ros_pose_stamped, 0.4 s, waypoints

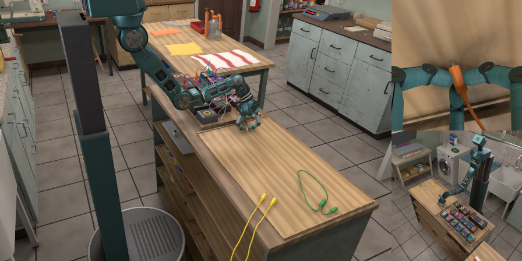R 575 -74 893, 0 0 -100, -67 74 0, 11, tips 0 -14 135, 14 8 136, -10 6 135. Base. Camera -169 -1163 1717, 34 77 -54, 92 -40 1
pose: {position: {x: 0.5748, y: -0.0740, z: 0.8926}, orientation: {x: 0.358, y: -0.934, z: 0.001, w: 0.002}}
gripper: {position: 0.0114}
thumb: {thumb_x: 0.0000, thumb_y: -0.0140, thumb_z: 0.1350}
index: {index_x: 0.0145, index_y: 0.0084, index_z: 0.1358}
middle: {middle_x: -0.0098, middle_y: 0.0057, middle_z: 0.1349}
base: {forward: 0.0000, left: 0.0000, turn_left: 0.000}

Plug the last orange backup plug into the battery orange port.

pose: {position: {x: 0.5744, y: -0.0762, z: 0.8862}, orientation: {x: 0.350, y: -0.937, z: 0.000, w: 0.001}}
gripper: {position: 0.0000}
thumb: {thumb_x: 0.0000, thumb_y: -0.0113, thumb_z: 0.1332}
index: {index_x: 0.0082, index_y: 0.0045, index_z: 0.1321}
middle: {middle_x: -0.0077, middle_y: 0.0046, middle_z: 0.1337}
